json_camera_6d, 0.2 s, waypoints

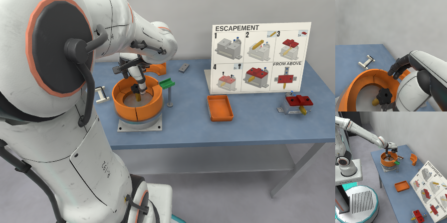R -127 -113 795, -6 57 82, -51 -72 47, 81, tips 14 14 176, 33 116 178, 9 117 178, -14 57 94, -31 55 84. Base. Camera 1538, -1 -67 -74
{"arm": {"position": [-0.127, -0.113, 0.795], "rotation": [-0.856, 0.395, -0.335, -0.515, -0.719, 0.467], "gripper": 0.081, "thumb": [0.014, 0.014, 0.176], "index": [0.033, 0.116, 0.178], "middle": [0.009, 0.117, 0.178], "ring": [-0.014, 0.057, 0.094], "little": [-0.031, 0.055, 0.084]}, "base": [0.000, 0.000, 0.000]}

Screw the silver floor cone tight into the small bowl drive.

{"arm": {"position": [-0.124, -0.102, 0.784], "rotation": [-0.857, 0.391, -0.336, -0.513, -0.718, 0.471], "gripper": 0.082, "thumb": [0.022, 0.013, 0.177], "index": [0.033, 0.116, 0.178], "middle": [0.009, 0.116, 0.178], "ring": [-0.014, 0.057, 0.094], "little": [-0.030, 0.055, 0.084]}, "base": [0.000, 0.000, 0.000]}
